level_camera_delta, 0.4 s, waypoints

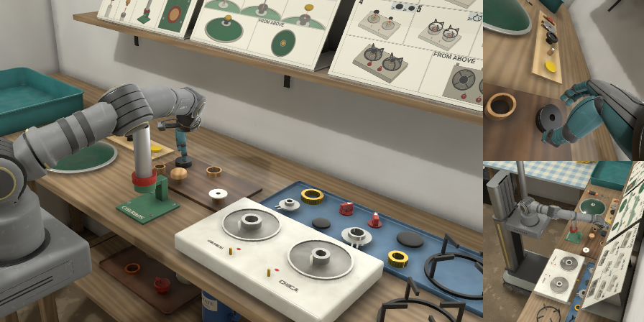R -156 628 1354, 0 100 0, -22 0 97, 61, tips 13 3 104, 18 76 106, 3 76 106. Base. Camera 1499, 1 43 90, 100 -2 0

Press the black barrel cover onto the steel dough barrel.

R501525500500500500486t500509500i500494500m500493500 B500500500
